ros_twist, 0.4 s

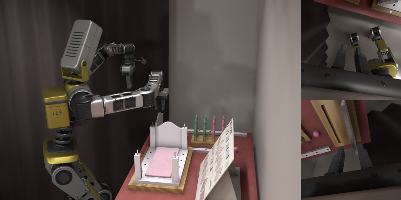R 509 102 193, 12 20 -97, -83 56 1, 30. L 341 110 342, 0 0 -100, -48 -88 0, 21. Base. Camera -122 -1878 951, 26 91 -32, 96 -29 -3

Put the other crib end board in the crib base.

right_twist: {linear: {x: -0.003, y: 0.021, z: -0.005}, angular: {x: -0.01, y: -0.03, z: 0.07}}
right_gripper: {position: 0.030}
left_twist: {linear: {x: -0.001, y: 0.001, z: 0.000}, angular: {x: 0.00, y: 0.00, z: 0.00}}
left_gripper: {position: 0.021}
cmd_vel: {linear: {x: 0.000, y: 0.000}, angular: {z: 0.000}}
